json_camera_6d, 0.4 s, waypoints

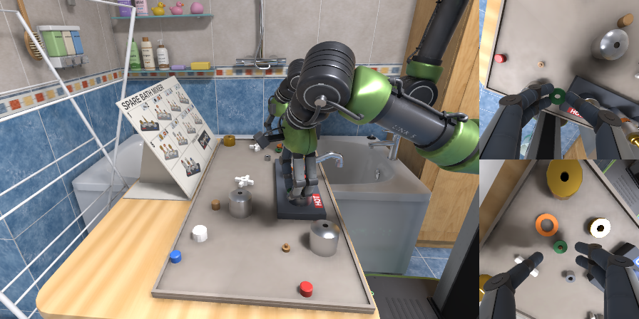R 138 -71 950, 3 90 43, 66 30 -69, 49, tips 0 -33 146, 12 32 147, -12 33 147. L 107 57 540, 1 90 43, -25 -42 88, 17, tips 0 17 145, 12 -16 147, -12 -18 146. Base. Camera 406, -3 -90 -43
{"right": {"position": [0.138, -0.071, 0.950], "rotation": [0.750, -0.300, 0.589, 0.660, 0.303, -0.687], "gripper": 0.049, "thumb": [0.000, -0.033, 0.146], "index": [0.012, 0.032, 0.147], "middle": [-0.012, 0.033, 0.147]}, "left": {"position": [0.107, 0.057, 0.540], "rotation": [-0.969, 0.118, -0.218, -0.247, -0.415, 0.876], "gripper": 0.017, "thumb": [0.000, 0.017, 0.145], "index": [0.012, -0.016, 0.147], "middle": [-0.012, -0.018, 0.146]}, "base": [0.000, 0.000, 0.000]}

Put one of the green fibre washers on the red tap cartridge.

{"right": {"position": [0.138, -0.071, 0.950], "rotation": [0.750, -0.300, 0.589, 0.660, 0.303, -0.687], "gripper": 0.049, "thumb": [0.000, -0.034, 0.146], "index": [0.012, 0.032, 0.147], "middle": [-0.012, 0.033, 0.146]}, "left": {"position": [0.141, -0.044, 0.592], "rotation": [-0.999, 0.034, -0.024, -0.037, -0.433, 0.901], "gripper": 0.003, "thumb": [0.000, 0.012, 0.143], "index": [0.012, -0.012, 0.145], "middle": [-0.012, -0.014, 0.145]}, "base": [0.000, 0.000, 0.000]}
